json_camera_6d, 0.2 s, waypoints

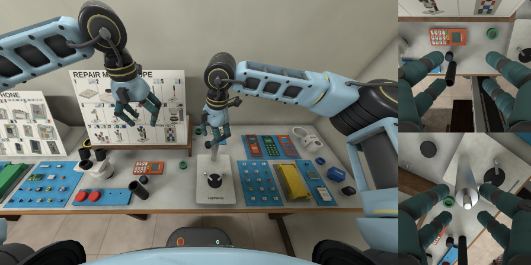R 50 10 466, 0 67 75, 50 65 -58, 32, tips 18 -24 131, 19 24 131, -19 23 131, -19 -24 131. L -168 -43 403, 0 64 77, 100 0 0, 45, tips 19 31 131, 19 -30 131, -19 -30 131, -19 30 131. Base. Head 0 50. Camera 1369, 0 -64 -77
{"right": {"position": [0.050, 0.010, 0.466], "rotation": [0.869, -0.373, 0.327, 0.495, 0.647, -0.580], "gripper": 0.032, "thumb": [0.018, -0.024, 0.131], "index": [0.019, 0.024, 0.131], "middle": [-0.019, 0.023, 0.131], "ring": [-0.019, -0.024, 0.131]}, "left": {"position": [-0.168, -0.043, 0.403], "rotation": [-0.002, -0.766, 0.643, 1.000, -0.001, 0.002], "gripper": 0.045, "thumb": [0.019, 0.031, 0.131], "index": [0.019, -0.030, 0.131], "middle": [-0.019, -0.030, 0.131], "ring": [-0.019, 0.030, 0.131]}, "base": [0.000, 0.000, 0.000], "head": [-0.001, 0.872]}

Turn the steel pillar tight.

{"right": {"position": [0.056, 0.016, 0.460], "rotation": [0.419, -0.693, 0.587, 0.908, 0.305, -0.288], "gripper": 0.031, "thumb": [0.018, -0.024, 0.131], "index": [0.019, 0.024, 0.131], "middle": [-0.019, 0.023, 0.131], "ring": [-0.019, -0.023, 0.130]}, "left": {"position": [-0.169, -0.043, 0.403], "rotation": [-0.002, -0.766, 0.642, 1.000, -0.001, 0.002], "gripper": 0.045, "thumb": [0.019, 0.031, 0.131], "index": [0.019, -0.031, 0.131], "middle": [-0.019, -0.031, 0.131], "ring": [-0.019, 0.031, 0.131]}, "base": [0.000, -0.001, 0.000], "head": [-0.003, 0.871]}
